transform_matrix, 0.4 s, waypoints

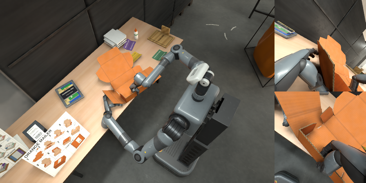R 490 -3 924, -39 2 -92, 92 -6 -39, 0, tips 17 39 121, 24 56 123, 6 54 124, -13 51 119. L 605 144 944, -9 -96 -26, -99 11 -7, 96, tips 16 31 111, 31 -123 112, 6 -126 112, -20 -125 109. Base. Camera 11 598 2237, 32 -40 -86, -82 -57 -4
right matrix: 0.062 0.920 -0.386 0.490 0.998 -0.058 0.021 -0.003 -0.003 -0.387 -0.922 0.924; gripper: 0.000; thumb: 0.017 0.039 0.121; index: 0.024 0.056 0.123; middle: 0.006 0.054 0.124; ring: -0.013 0.051 0.119
left matrix: -0.096 -0.991 -0.093 0.605 -0.247 0.114 -0.962 0.144 0.964 -0.069 -0.256 0.944; gripper: 0.096; thumb: 0.016 0.031 0.111; index: 0.031 -0.123 0.112; middle: 0.006 -0.126 0.112; ring: -0.020 -0.125 0.109
base: 0.000 0.000 0.000

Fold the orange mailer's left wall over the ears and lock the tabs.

right matrix: 0.058 0.917 -0.396 0.490 0.998 -0.054 0.022 -0.002 -0.001 -0.396 -0.918 0.923; thumb: 0.019 0.060 0.112; index: 0.023 0.046 0.119; middle: 0.006 0.044 0.119; ring: -0.013 0.050 0.119
left matrix: 0.015 -0.990 -0.141 0.691 -0.281 0.131 -0.951 0.113 0.960 0.054 -0.276 0.951; thumb: 0.017 0.035 0.107; index: 0.031 -0.128 0.108; middle: 0.006 -0.128 0.110; ring: -0.020 -0.128 0.106
